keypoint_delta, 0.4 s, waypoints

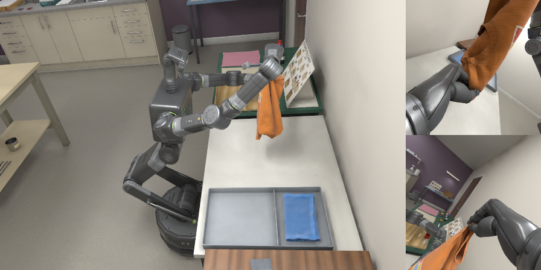R 208 706 1406, 13 70 70, 18 -71 68, 0, tips 13 41 124, 21 50 126, 2 48 126, -13 47 122, -28 49 109. L 176 1064 1521, -78 36 -51, -55 1 84, 0, tips 15 -39 125, 22 -51 126, 5 -48 126, -13 -47 121, -27 -49 110. Base. Camera 1305, -8 61 79, 99 13 0

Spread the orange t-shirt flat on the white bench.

R490500474517500497522500495t506535481i497480490m503490494r500501500l500500500 L490457538535538482539536485t504464481i497520490m500512493r500500500l500500500
